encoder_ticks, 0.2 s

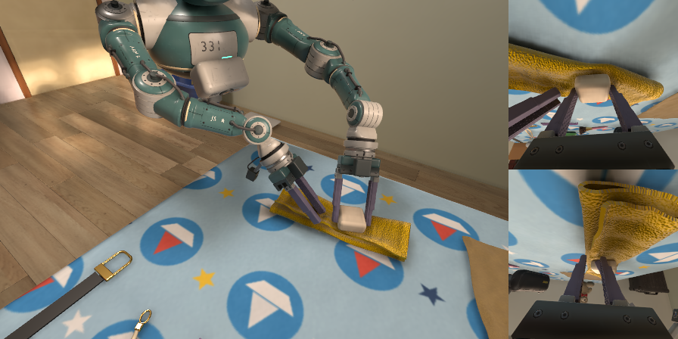R joints 66 1 -92 58 40 -38 44, 503 82 39, 59 39 -71, -54 84 0, 25. L joints 73 20 -89 39 94 -46 -21, 545 145 33, 41 -29 -87, 58 82 0, 59. Torso joints 209. Camera 816 -262 466, -71 40 -58, 47 88 3
2803,2059,1006,2705,2505,1612,2552,25,2877,2280,1041,2494,3118,1523,1807,59,209

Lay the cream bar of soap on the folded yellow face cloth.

2803,2059,1006,2705,2504,1612,2552,25,2876,2280,1041,2494,3118,1523,1807,72,209
